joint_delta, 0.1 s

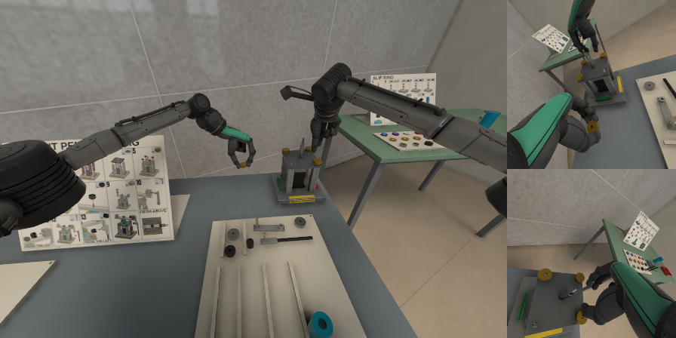R joints 107 23 -80 66 55 -84 61, 718 -133 951, -1 -1 -100, 94 -34 0, 33, tips 15 22 124, 24 71 125, 6 71 125, -10 40 66, -22 39 59. L joints 106 30 -87 58 116 -65 -30, 670 99 901, -13 -10 -99, -55 83 -1, 17, tips 14 -29 124, 23 -59 125, 6 -62 125, -10 -43 56, -22 -42 51. Torso joints 153. Base. Head 6 21. Camera 204 10 1208, 81 10 -57, 10 -99 -3

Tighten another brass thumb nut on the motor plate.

R491511518490526555399501t500500500i500500500m500500500r500500500l500500500 L500500500500500500500485t500488497i499503499m500509496r500500500l501500500 B500500500
